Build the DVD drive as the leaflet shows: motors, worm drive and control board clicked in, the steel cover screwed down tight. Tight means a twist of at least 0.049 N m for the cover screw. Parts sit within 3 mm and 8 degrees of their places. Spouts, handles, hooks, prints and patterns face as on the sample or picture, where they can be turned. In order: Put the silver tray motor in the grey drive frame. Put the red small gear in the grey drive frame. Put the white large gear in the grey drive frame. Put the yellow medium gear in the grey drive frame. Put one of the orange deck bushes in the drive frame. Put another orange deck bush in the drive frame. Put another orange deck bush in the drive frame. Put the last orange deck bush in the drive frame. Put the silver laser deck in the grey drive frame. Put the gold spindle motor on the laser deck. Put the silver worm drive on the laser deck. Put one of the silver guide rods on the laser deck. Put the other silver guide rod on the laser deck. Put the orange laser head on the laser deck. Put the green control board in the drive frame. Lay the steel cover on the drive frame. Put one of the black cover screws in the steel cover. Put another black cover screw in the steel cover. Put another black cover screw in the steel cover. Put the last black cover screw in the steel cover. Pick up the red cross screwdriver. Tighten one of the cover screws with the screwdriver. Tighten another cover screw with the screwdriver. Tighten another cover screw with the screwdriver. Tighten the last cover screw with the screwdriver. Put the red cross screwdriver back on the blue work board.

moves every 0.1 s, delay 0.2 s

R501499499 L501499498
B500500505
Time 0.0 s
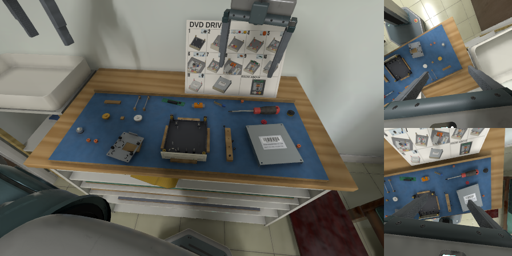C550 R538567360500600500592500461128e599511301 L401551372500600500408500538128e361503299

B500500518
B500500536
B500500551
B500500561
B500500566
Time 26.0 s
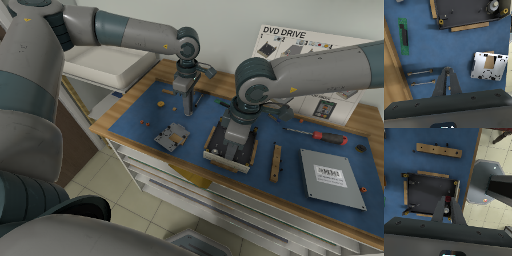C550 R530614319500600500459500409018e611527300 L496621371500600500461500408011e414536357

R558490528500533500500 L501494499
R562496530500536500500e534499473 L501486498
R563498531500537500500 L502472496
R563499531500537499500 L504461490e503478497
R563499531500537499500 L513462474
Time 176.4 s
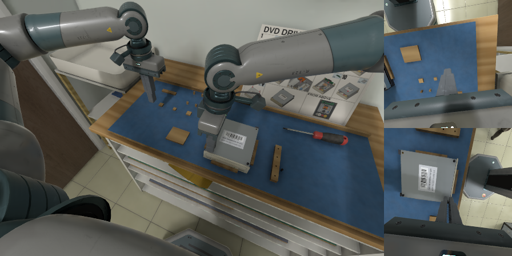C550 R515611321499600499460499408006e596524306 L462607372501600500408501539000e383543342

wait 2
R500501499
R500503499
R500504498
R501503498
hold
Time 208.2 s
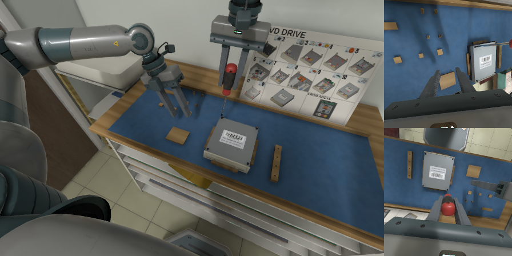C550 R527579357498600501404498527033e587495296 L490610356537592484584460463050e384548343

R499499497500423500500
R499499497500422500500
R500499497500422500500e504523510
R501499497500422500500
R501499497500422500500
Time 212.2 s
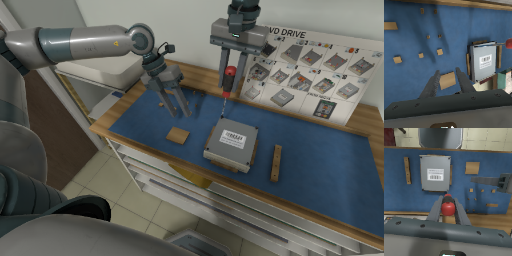C550 R528581357499600500419499559033e586494296 L490610356537592484584460463050e384548343

R501500499501555500500
R501500500501532500500
hold
hold
hold
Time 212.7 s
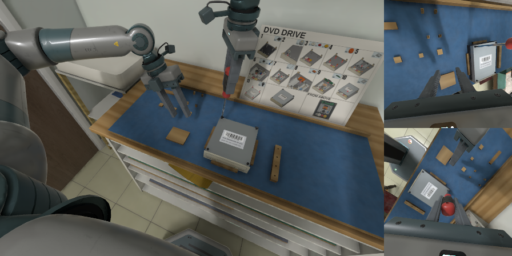C550 R528581357500600501493499600033e578485293 L490611356537592484584460463050e385549343

hold
R501497500501497499500
R501495500501491499500
R501494500501471500500
R501493500502450500500
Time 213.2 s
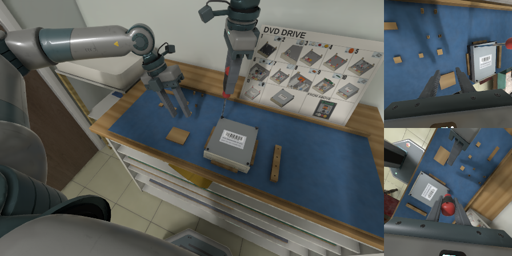C550 R528581357500600501497499600033e577485292 L490611356537592484584460463050e385549343

R500495499501433501500
R500497499500426500500e522526512
R499499500500423500500
R499499500500423500500
R498499499500422501500
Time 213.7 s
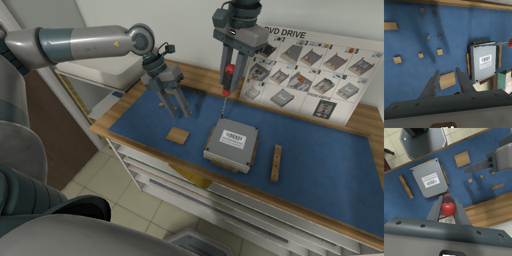C550 R528579357499600502439498579033e584490294 L490610356537592484584460463050e384548343

R499499498500422501500
R500499498500422501500e510527512
R500499498500423500500
R499499498500423500500
R499499497500422500500
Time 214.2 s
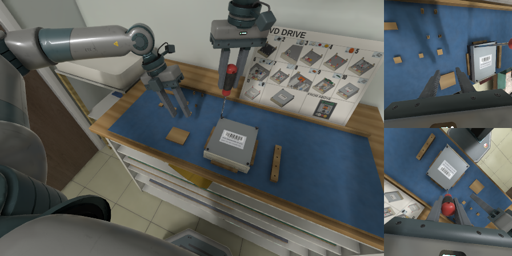C550 R527579357498600500403498475033e590501299 L490610356537592484584460463050e384548343

R500499497500422500500
R501499497500422500500e502521509
R501499497500422500500
R501499497500422500500
R501499497500422500500
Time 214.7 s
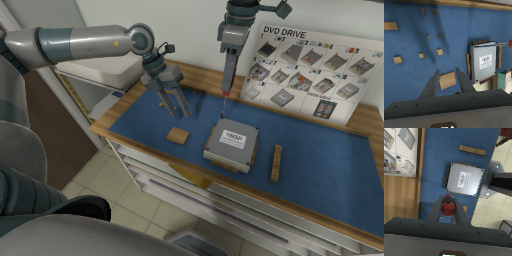C550 R527579357499600498474498404033e593510302 L490610356537592484584460463050e384548343

R501499497500422500500
R502499497499422500500e500517506
R502499497499422500500
R502499498500422500500
R502500498500422500500
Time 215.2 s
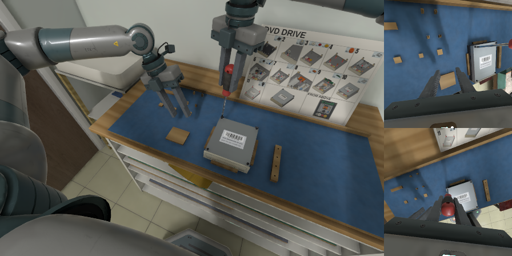C550 R527579356501600498571498430033e594517305 L490610356537592484584460463050e384548343

R502501499500422500500e501514504
R502503499500426500500
R502504499500446500500
R501505499500472500500
R501503499500511500500
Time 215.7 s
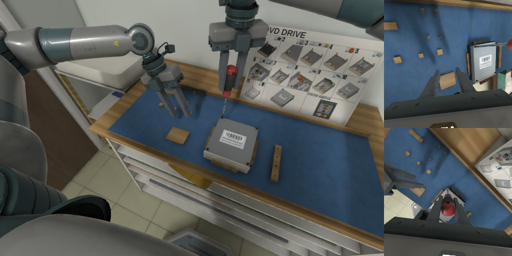C550 R528580356502600500597498526033e595522306 L490610356537592484584460463050e384548343

R500503498500542499500
R500502498500564499500
R499502498500574499500e494489499
R499501498499578499500
R499501498499580500500
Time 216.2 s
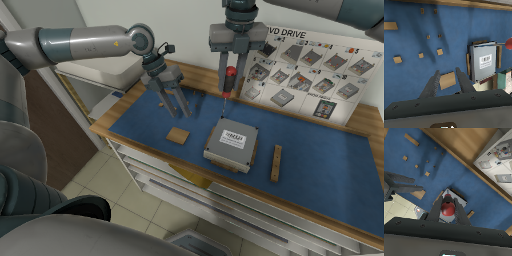C550 R528581356502600500600498497033e595523306 L490611356537592484584460463050e384548343

R499501499499580500500
R499501499500580500500e496485496
R499501499500580500500
R499501499500580500500
R500501499500580500500
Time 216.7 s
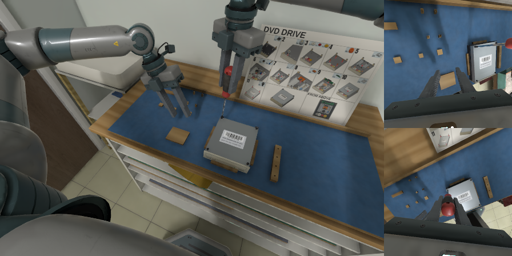C550 R527581356501600498546498411033e594518305 L490610356537592484584460463050e384548343

R500501500500580501500
R500501500500580501500e497483494
R500501500500580501500
R500501500500580501500
R500501500501580500500e493479492
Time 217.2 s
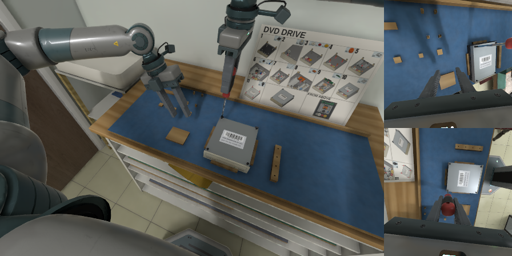C550 R527581357499600499445498417033e593511303 L490610356537592484584460463050e384549343

R500501499501580500500
R501501499501580500500e490476490
R501501499501579501500
R501501499501579501500
R501501499501579500500e482474490
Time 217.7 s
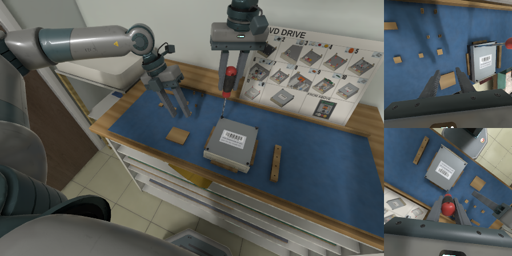C550 R528581357499600500400499509033e590502300 L490611356537592484584460463050e384549343

R501501499501580500500
R501501499501580500500
R501501499501576499500
R501501499501556499500
R501501499501533499500
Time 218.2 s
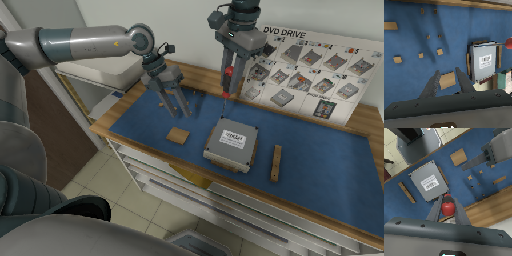C550 R528581357500600501460499591033e584491295 L490611356537592484584460463050e384549343

hold
hold
hold
hold
R501498499501497500500
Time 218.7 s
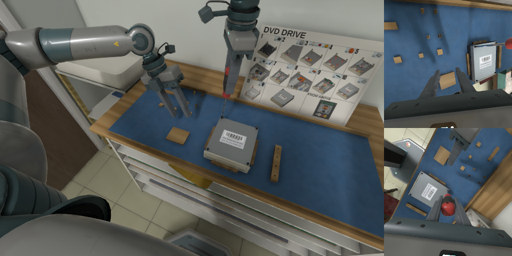C550 R528581357500600501497499600033e579487293 L490611356537592484584460463050e385549343

R501495500501491500500
R501494500501471500500
R500493500501451500500
R500495500501434500500
R499497499501426500500e520526512
R500498500500424501500
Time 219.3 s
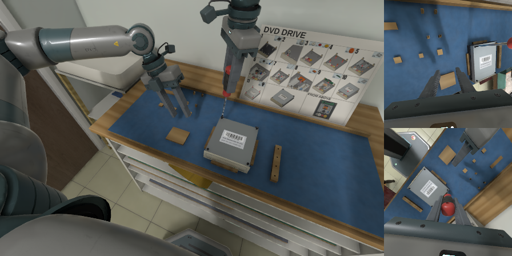C550 R528580357500600501473499596033e582488294 L490611356537592484584460463050e385549343

R499499499500423501500
R499499499500423500500e513528512
R499499499500422500500
R499499498500422500500
R499499498500422500500
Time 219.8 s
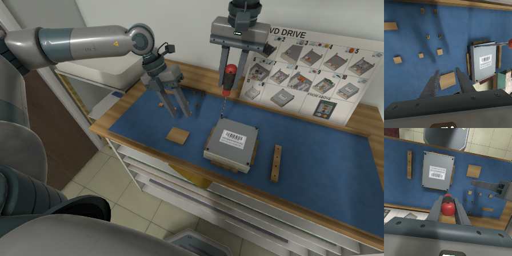C550 R527579357498600501404498528033e589498298 L490610356537592484584460463050e384548343

R499499497500422501500e506524510
R500499497500422501500
R500499497500422500500
R500499497500422500500
R500499497500422500500
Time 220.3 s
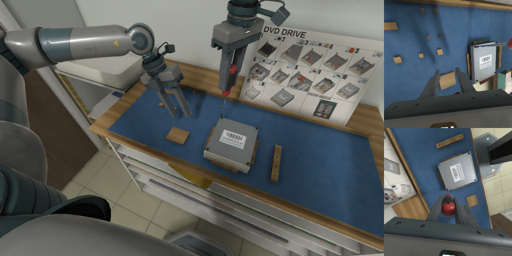C550 R527579357498600499429498430033e593508301 L490610356537592484584460463050e384548343

R501499497500422500500
R501499497500422500500e500517507
R502499497500422500500
R502499497500422500500
R502499498500422500500
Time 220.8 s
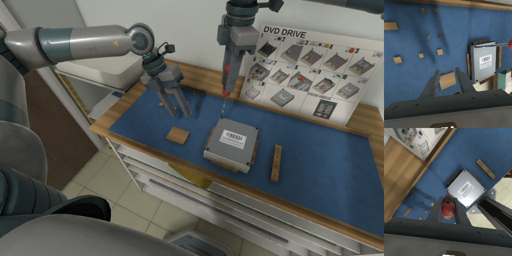C550 R527579356500600498526498404033e594516304 L490610356537592484584460463050e384548343

R502499498500422500500
R502499499500423500500e499513504
R502501498500423499500
R502503499500426499500
R502505499500445500500
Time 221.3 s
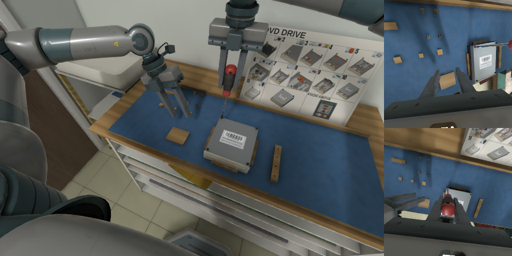C550 R527579356501600499597499475033e595522306 L490611356537592484584460463050e384549343

R501505499500472500500
R501504499500510500500
R500502498500542499500
R500502498500564499500
R499502498500575499500e495489499
